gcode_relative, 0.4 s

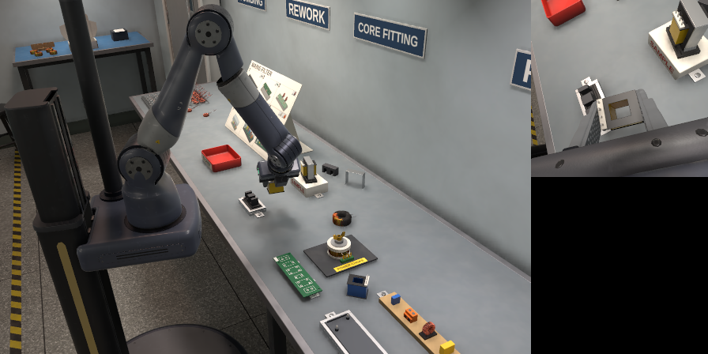R 403 87 102, -2 67 -74, 100 3 1, 46. Base. Camera 199 -1130 771, 13 87 -47, 98 -17 -6

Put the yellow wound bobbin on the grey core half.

G91 G1 X-58.2 Y37.0 Z-8.4 A-0.2 B-0.2 C11.2 S35.7
